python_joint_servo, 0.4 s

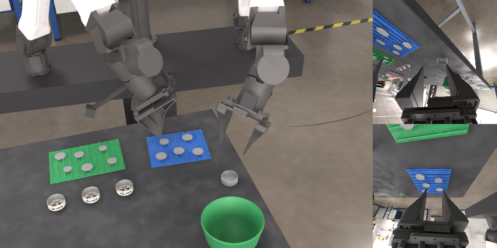R joints 36 29 97 31 67 -43, 399 -9 56, 6 52 -85, -99 12 0, 37. L joints 12 31 96 24 65 -13, 501 145 62, 35 -50 -79, 56 79 -26, 54. Camera 1231 -55 675, -80 11 -59, 17 99 -4
right.servo_j([0.623, 0.511, 1.698, 0.540, 1.171, -0.748])
right.gripper.move(0.037)
left.servo_j([0.202, 0.542, 1.675, 0.417, 1.132, -0.220])
left.gripper.move(0.054)

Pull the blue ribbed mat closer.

right.servo_j([0.634, 0.620, 1.569, 0.656, 1.171, -0.811])
left.servo_j([0.224, 0.604, 1.671, 0.285, 1.192, -0.416])
